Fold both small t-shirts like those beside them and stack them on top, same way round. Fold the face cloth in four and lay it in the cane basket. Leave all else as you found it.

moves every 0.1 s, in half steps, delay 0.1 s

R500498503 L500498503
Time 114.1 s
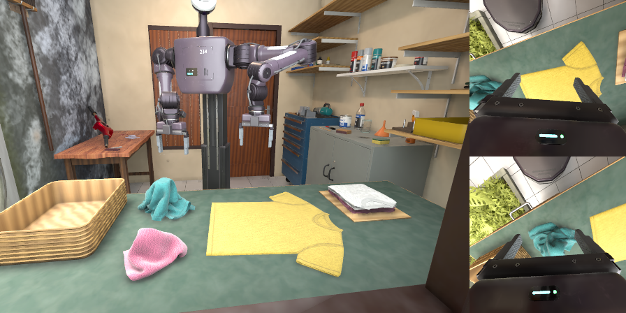C516 R438568496500600500596500473110e410534580 L524559495500600500596500473110e580462535

B499503503
B498510509
R500498503 L500498503 B496519518
B494528528
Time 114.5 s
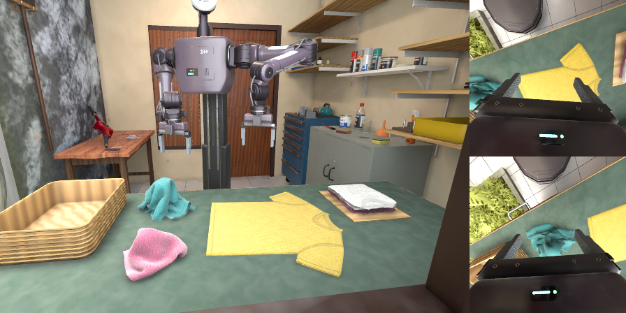C516 R444568495500600500597500476110e415534578 L530559497500600500597500476110e586462538

B491536536
B489543542
B488548546
B488550549
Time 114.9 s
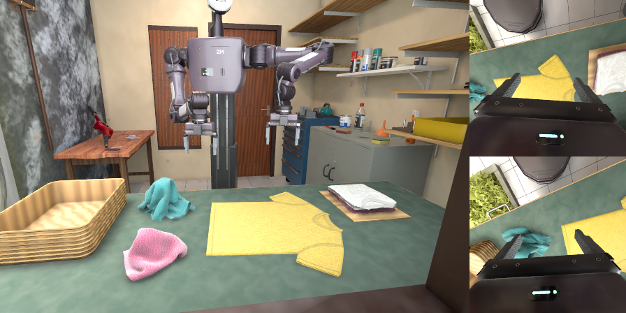C516 R477568493500600500599500488110e437534572 L563559506500600500599500488110e612462554

B487551551
B487550550
B488547547
B489543543
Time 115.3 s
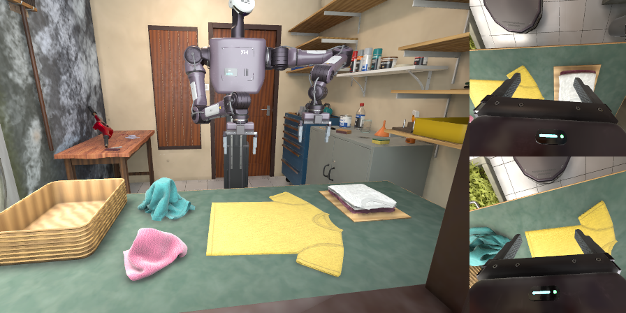C516 R517568497499600500600501504110e465534568 L600559522500600500600500504110e641462577

B491538538
B493531531
L494498500 B495522522
R494500500 B497513513
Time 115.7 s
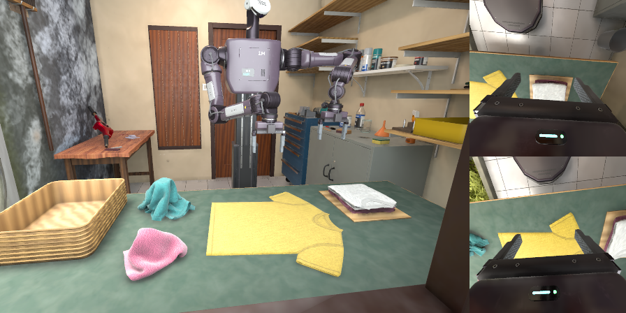C516 R543568503499600500599501514110e483534568 L624559537499600500599501514110e657462593

hold
hold
hold
hold
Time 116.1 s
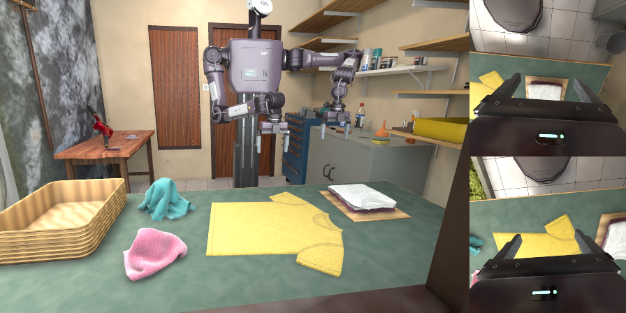C516 R543568502500600500599500514110e484534568 L623559536500600500599500514110e658462594

hold
hold
hold
hold
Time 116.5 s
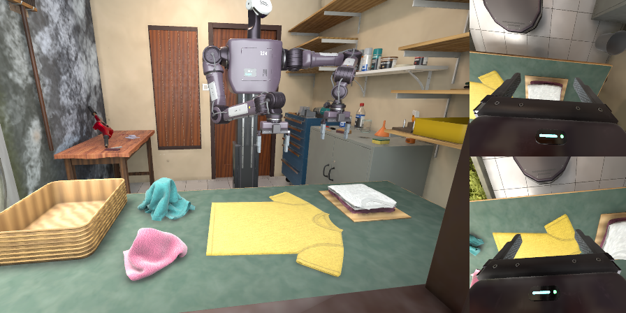C516 R544568503499600500599500514110e485534568 L624559537500600500599500514110e658462595

hold
L496498501 B501499500
B507497500
R500498503 B517493500
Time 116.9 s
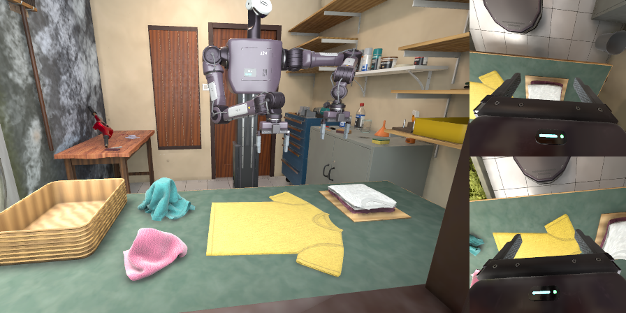C516 R543568502500600500599500514110e484534567 L623559536500600500599500514110e658462594

B527489500
B535485500
B541482500
B545480500
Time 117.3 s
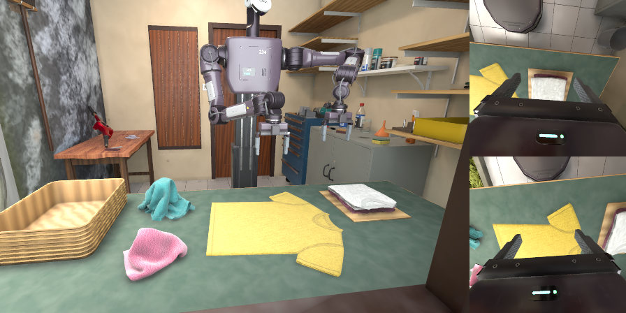C516 R539568486500600500599500514110e481534552 L619559520500600500599500514110e654462578

B545480500
B543481500
B539483500
B533486501
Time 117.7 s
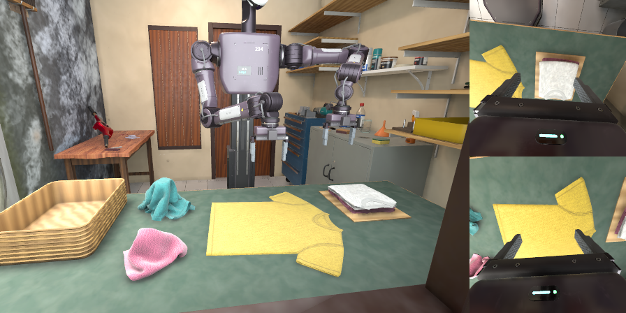C516 R534568466500600500599500514110e475534532 L613559500500600500599500514110e648462559

B525490501
B515494500
hold
hold
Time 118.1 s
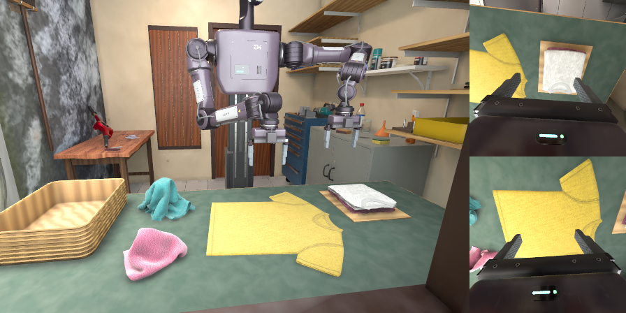C516 R532568458500600501599500514110e472534524 L612560492500600501599500514110e646462552

hold
hold
hold
hold
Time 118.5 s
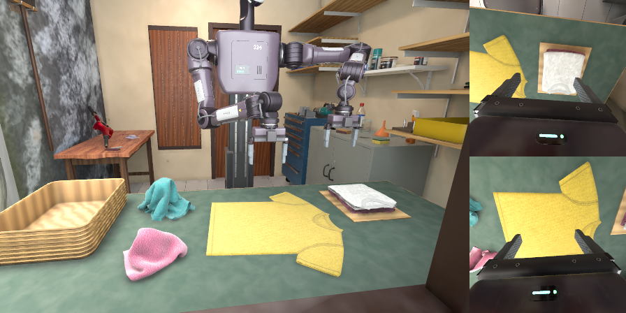C516 R532568459500600500599500514110e473534524 L612559493500600500599500514110e646462551

hold
hold
hold
hold
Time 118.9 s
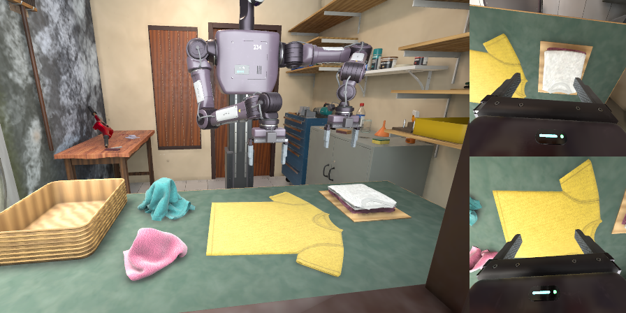C516 R532568458500600500599500514110e473534524 L612559493500600500599500514110e646462551

R490498495497498500500 L495498494497504500500
R481498485494496500493 L489498483496508498493
R471498477490494498500 L483498472494512497500
R463498471487490498487 L476496465493516498487
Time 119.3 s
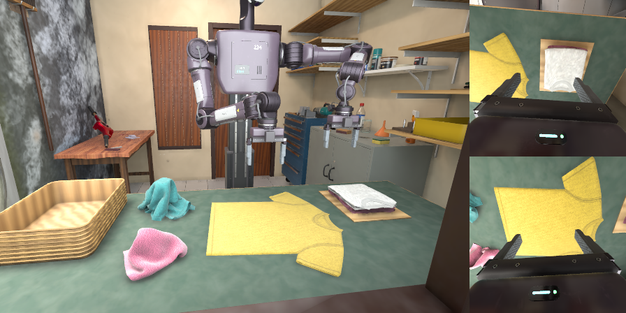C516 R529567456500600496599501517110e470535524 L610559489501600497600500509110e646462548

R455498465485488498500 L474496459490522498500
R452498462483486499484 L472496455489524497482
R452496462484484501500 L473496452489524497500
R454496461484484501495 L474496451489526497494
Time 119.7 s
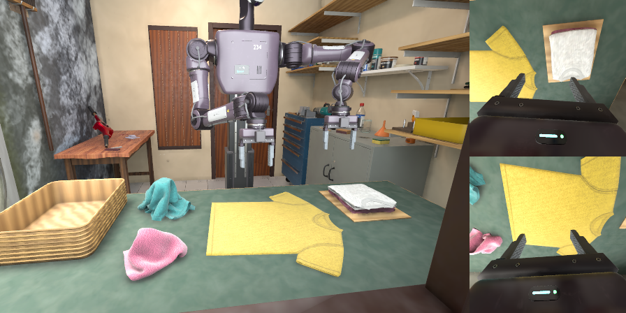C516 R519567447502599485596503528092e464535525 L604559479501599490600498491092e644461540

R455496462486484499500 L475498452490526495500
R456496464489484502495 L474498453492526494495
R459496467490482504500 L474496453495526494500e481492450
R462496470493482504495 L475496455496526496496e481492452
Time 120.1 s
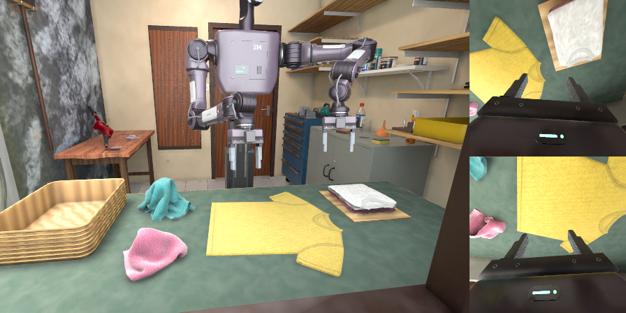C516 R510566439503597476592507540082e461536526 L599559468503599484596493472081e641460531

R466496471496482504500 L478498455499526496500e478494452
R470494473497480506496 L481498458499526496496e478496455
R470496476498478504500 L481498458499526496500e477496456
R471496477500478506496 L479498459500526494496e475492458
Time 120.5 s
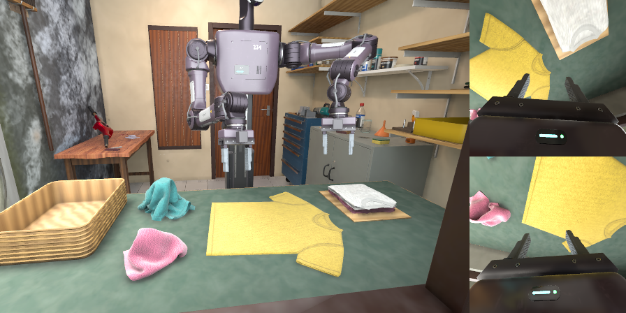C516 R503566432504597474584511553073e462535525 L595559458502598483588490453073e637459521

R471496477500480506500 L481498461500526494500
R471494477500478506496 L482498460502526496496
R473494479500476506500 L482498460502528496500
R473494479500476506496 L481498461502528496496
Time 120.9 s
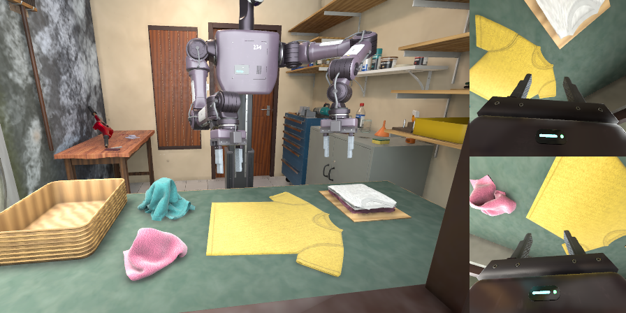C516 R497565427504597475573514567065e464535523 L591559448502599483575488436065e631458513

R473494479501476507500 L482500462502526496500
R474494480501476507497 L483500464502526496497
R477494481501476507500 L483500464502526496500
R478494482504476507497 L485500465502526496497
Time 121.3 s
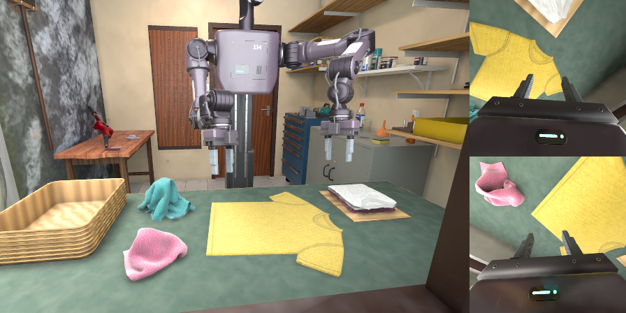C516 R492564422503597477558517580058e466533519 L588559439502599485560487421058e624458505

R480496483505474506500 L486500467503526494500
R481494485505474506497 L487500468504524496497
R482494486505474506500 L486500470504524499500e460498468
R484494488505474506500 L487500471504524499500e459496470
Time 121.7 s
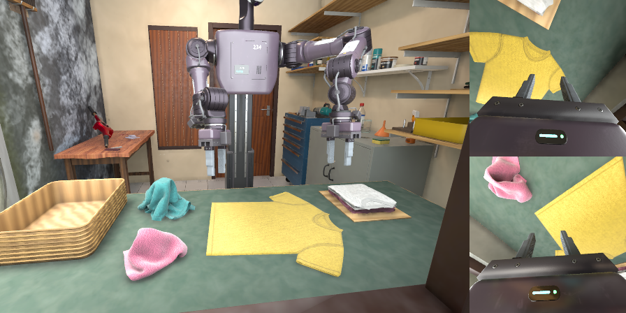C516 R488563417503598482538515591052e468531513 L585560431501599488541489410052e617458499

R486494491505476506500 L490498474504524496500
R488494492507476505496 L490498474506524497496
R489494494510474505500 L491500476504522499500
R490494492510474505500 L493502477506520500500
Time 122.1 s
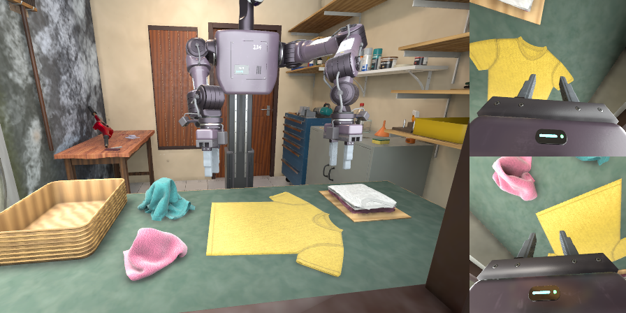C516 R485562415502599488521511597048e470528508 L583560425501600492526492404048e609457493

R493494495508476503500 L494502478507520499500
R494494497508476503500 L494502481507522499500
R494496497511478503500 L494500484507520499500
R496496498510482502497 L496500487506514500497
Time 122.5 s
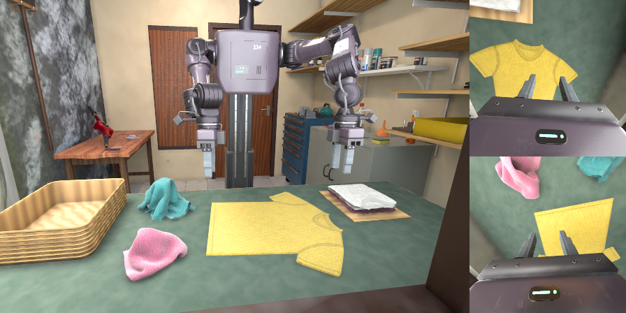C516 R484562414501600497501503600048e471525502 L582561419500600498509498400048e599459489

R499496501507486502500 L498498491503510500500
R498496504504492502500 L499500499503508500500e472522490
R500496503 L499498501
R500498503500498500500
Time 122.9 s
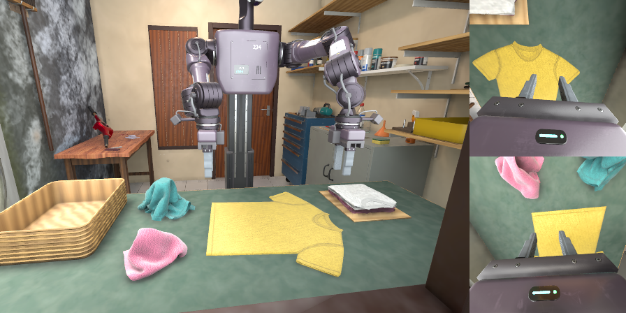C516 R484561413500600500496500600045e472523500 L582561418500600500505500400045e595462487

R500498503
hold
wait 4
R498496504 L500498508
L498496510
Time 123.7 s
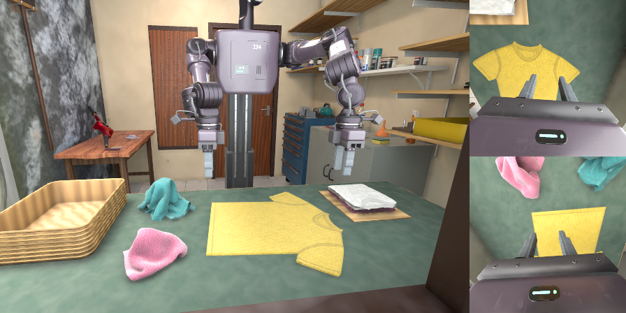C516 R484561413500600500495500600045e472523500 L582561418500600500505500400045e595462487

hold
hold
hold
R500500503 L501502504
R498508504e501502489 L501510504e487518495
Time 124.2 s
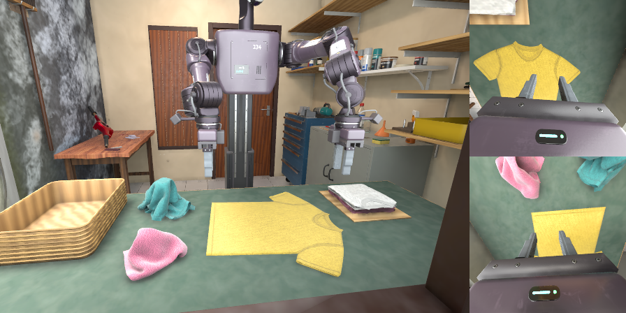C516 R484561414500600500495500600045e472523500 L581561418500600500505500400045e596461487

R498522504e501516489 L498522504e489532497
R500534503e499530490 L498534504e489542497
R501544501e495536491 L500544503e487550495
R500550503e492538494 L498550504e486554497
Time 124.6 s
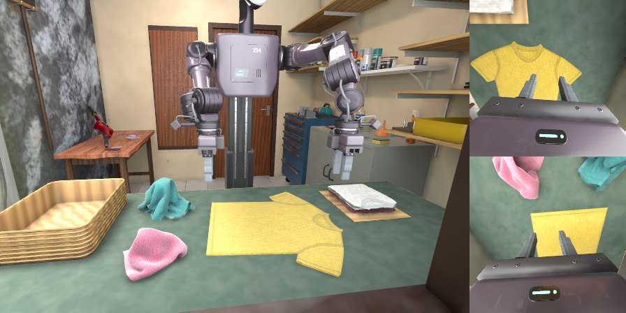C516 R484567414500600500495500600045e472530500 L581567418500600500505500400045e595469487

R497544503e493536495 L500544506e487550495
R500534503e496534493 L500534506e489544497
R500532503e498534491 L500532506e489544497
R500536503e498534491 L500536506e489546497
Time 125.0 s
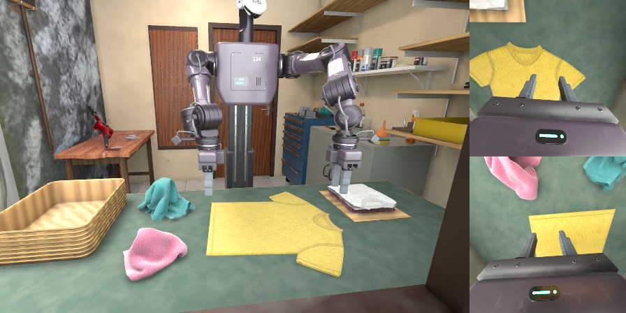C516 R484577414500600500495500600045e472539500 L581577418500600500505500400045e595478487

R500538503e498534491 L501538504e489546497
R500536503e498536491 L500536503e489546497
R500538503e496536493 L498536504e489546497
R500538503e496536493 L498538504e489546497
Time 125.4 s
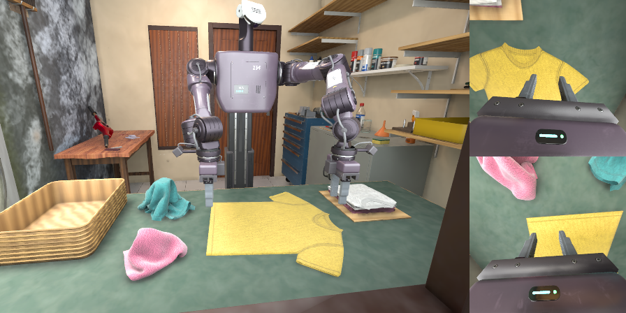C516 R484586414500600500495500600045e472547500 L581586418500600500505500400045e595487487

R500538503e496536493 L500540506e489546497
R499536501e496536493 L500536506e489546497
R499528501e500534492 L500528503e492540497
R500516503e500524492 L500516503e492528497
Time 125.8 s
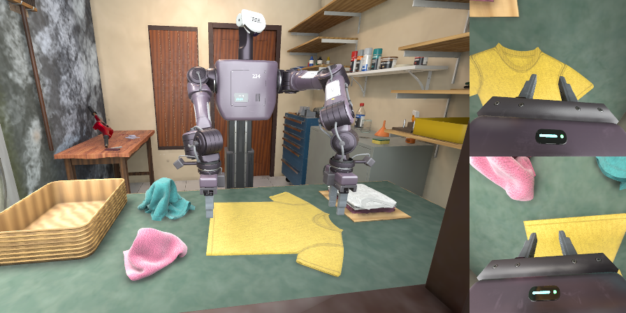C516 R484595414500600500495500600045e472556500 L581594419500600500505500400045e595495487

hold
hold
hold
hold
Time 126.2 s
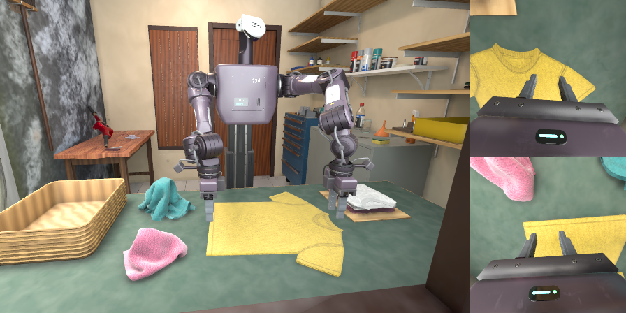C516 R484596414500600500495500600045e473558500 L581596419500600500505500400045e595496487

hold
R500506503 L500506503
R500512503 L501514504
R500522503 L501522504
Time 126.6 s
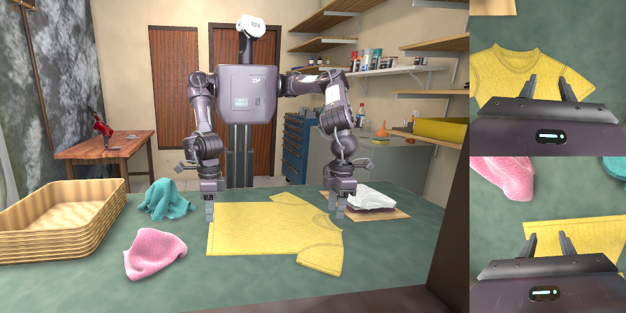C516 R484597414500600500495500600045e472558500 L582597418500600500505500400045e595497487

R500528503 L501528504
R501534504 L500534503
R503538503 L500540503
R503542503 L503542503
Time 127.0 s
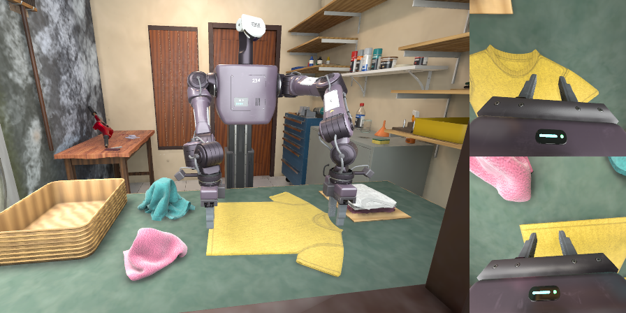C516 R484605414500600500495500600045e469559500 L582605418500600500505500400045e592503487

R500542503 L503540503
R500536503 L503534503
R503530503 L503530503
R501522504500502500500 L501522504
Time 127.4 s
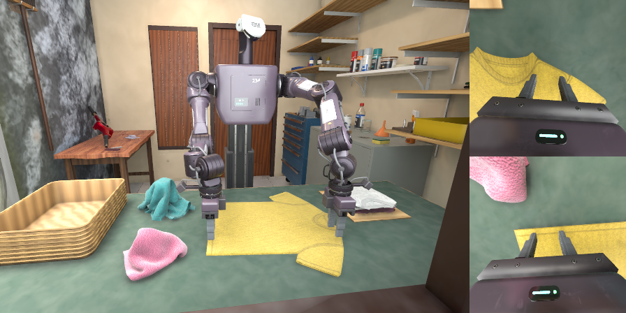C516 R485613414500600500495500600045e466559501 L582613418500600500505500400045e588509486

R501514504 L501514507
R501506501 L500506506
hold
hold
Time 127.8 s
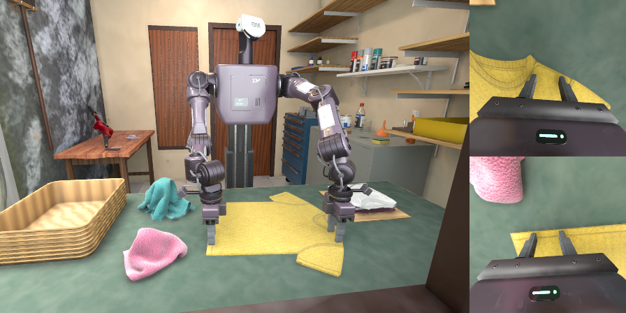C516 R485616414500600500496500600045e466559500 L583616418500600500505500400045e587511486

R500500503
hold
L500500506
R500502503 L500502506
R500504503 L500504506
hold
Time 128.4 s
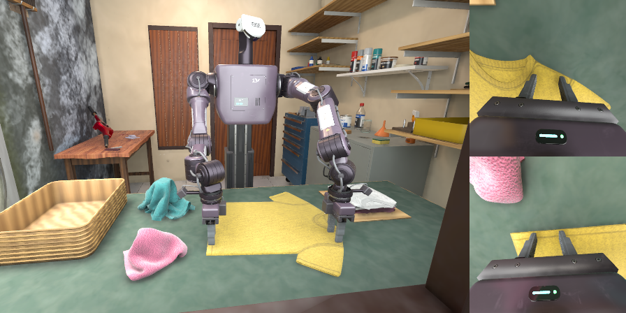C516 R485616414500600500496500600045e466559500 L583616418500600500505500400045e586512486

R500504503 L500504506
hold
R500506503 L500506506
hold
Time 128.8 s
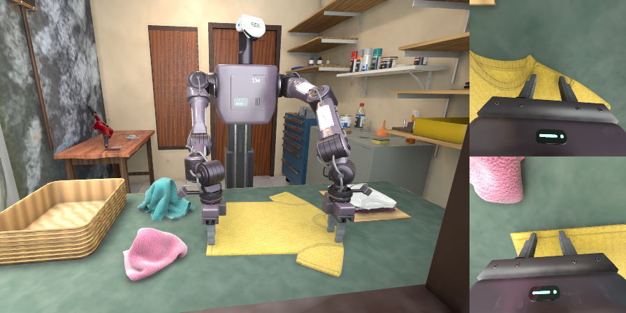C516 R485616414500600500496500600045e466559500 L583616418500600500505500400045e586512486

hold
R500504503
hold
L500504506
R500504503500500500494 L500504506500500500494
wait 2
R500506503
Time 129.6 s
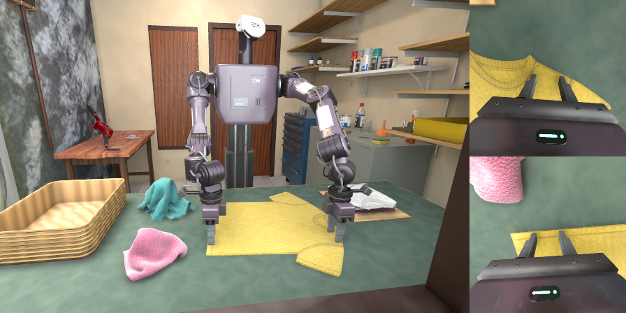C516 R485616414500600500496500600039e466559500 L583616418500600500505500400039e586512486

hold
R500504503 L501506504
R500504503501500499494 L501506504500500500494
hold
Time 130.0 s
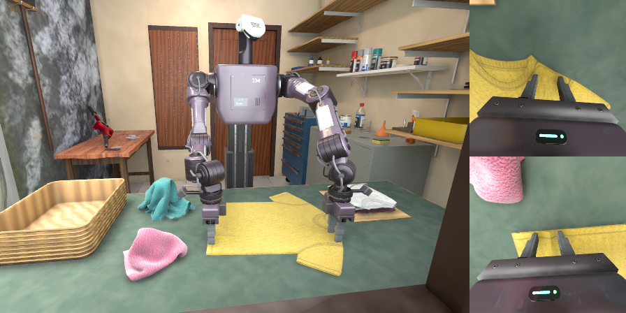C516 R485616414500600500496500600033e466559500 L583616418500600500505500400034e585512486

L500504506
hold
R500506503500500500494 L501504504500500500494
hold
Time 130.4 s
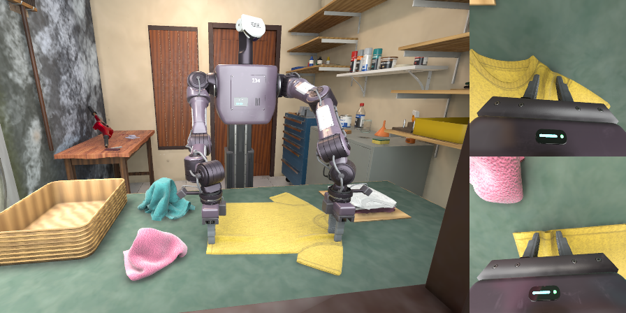C516 R485616414500600500496500600028e466559500 L583616418500600500505500400028e586512486

R500504503 L500506506
hold
R500506503500500500494 L501504504499500499494
hold
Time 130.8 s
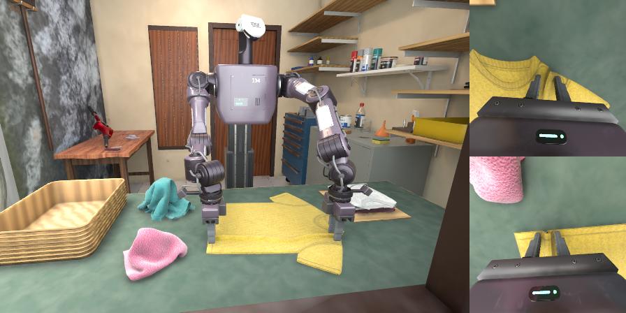C516 R485616414500600500496500600022e466559500 L583616418500600500505500400022e586512486

L501506504500500500500
hold
R500506503500500500494 L500506506500500500493
hold
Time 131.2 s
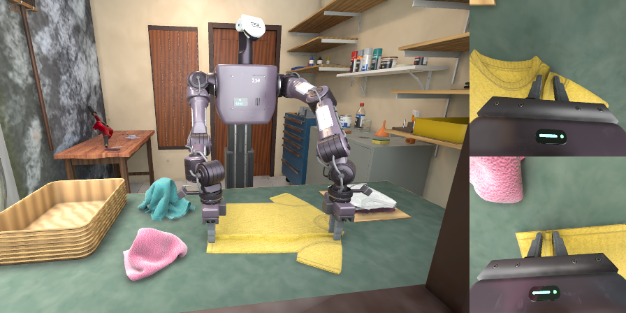C516 R485616414500600500496500600017e466559500 L582616418500600500505500400016e586512486

L501504504
hold
R500504503500500500494 L501506504500500500494
hold
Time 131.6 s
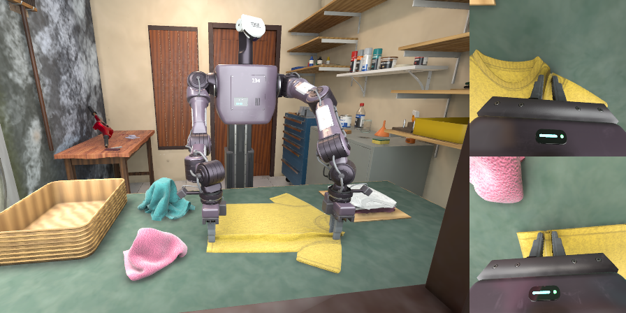C516 R485616414500600500496500600011e466559500 L583616418500600500505500400011e585512486

hold
R500506503 L500504506
R500506503501500499496 L500504506499500499497
L501506504499500499497
hold
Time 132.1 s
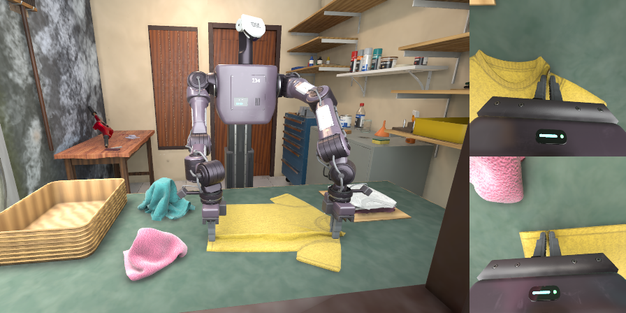C516 R485616414500600500496500600006e466559500 L582616418500600500505500400006e586512486

hold
L501504504
hold
L501506504500500500495
hold
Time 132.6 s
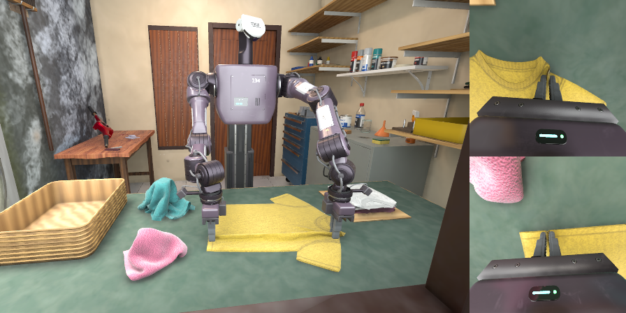C516 R485616414500600500496500600006e466559500 L583616418500600500505500400004e586512486

hold
L501504504
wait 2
L501506504
R498504504
L501504504
hold
R498506504
hold
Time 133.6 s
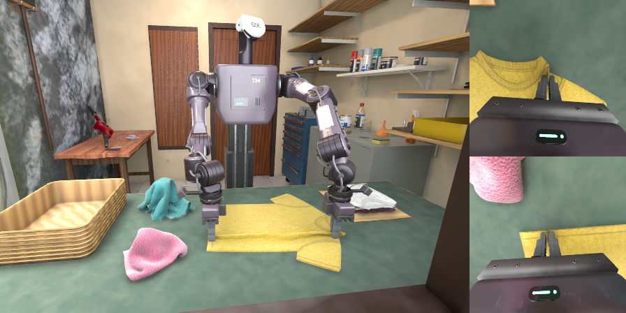C516 R485616414501600500496500600006e466559500 L582616418500600500504500400004e586512486

hold
hold
L501506504
hold
hold
L501504504
hold
hold
hold
hold
hold
L501506504
hold
L501504504
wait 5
L501506504
hold
L501504504
hold
hold
hold
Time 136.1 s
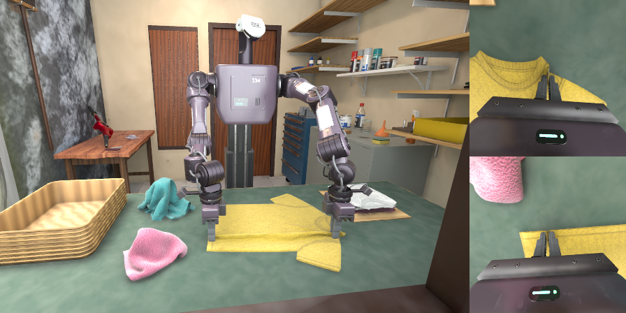C516 R485616414501600500496500600006e466559500 L583616418500600500504500400004e586512486

hold
hold
hold
L501506504
hold
L501504504
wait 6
L501506504
hold
L501504504
hold
hold
R498496504 L501496504
R498486504 L500484503
R501470501500498503495 L498468504
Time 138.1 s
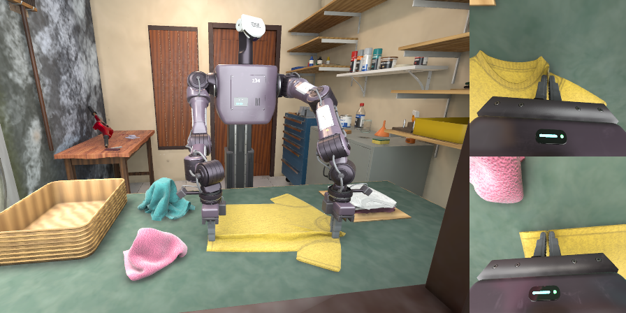C516 R485615414500600500496500600005e466559500 L582615418500600500504500400004e587511486

R500454500499498501500 L500452506
R500442500 L501442507499498499500
R500438497497498500500 L501438504497498500500
R502438493494498500500 L501438501493498501500
